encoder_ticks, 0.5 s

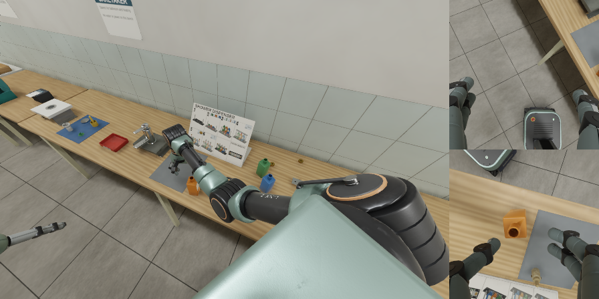R joints 37 -9 63 -7 -100 -43, 611 -153 1019, -1 -1 -100, 68 73 -1, 63, tips 0 -41 146, 12 39 146, -12 39 147. L joints 17 29 127 35 -113 110, 506 309 1202, 41 -6 -91, -2 -100 6, 126, tips 0 75 145, 12 -74 147, -12 -74 147. Torso joints 916. Base. Head -35 47. Camera 132 -33 1676, 55 -40 -74, -58 -82 1
2469,1946,2766,1966,909,1558,63,0,-41,146,12,39,146,-12,39,147,2237,2378,3496,2445,763,3304,126,0,75,145,12,-74,147,-12,-74,147,916,0,0,2048,1647,2584

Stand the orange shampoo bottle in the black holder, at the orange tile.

2479,1946,2746,1967,917,1560,63,0,-40,146,12,40,146,-12,40,147,2241,2375,3484,2441,767,3297,126,0,75,145,12,-74,147,-12,-74,147,916,-4,-3,2048,1647,2584
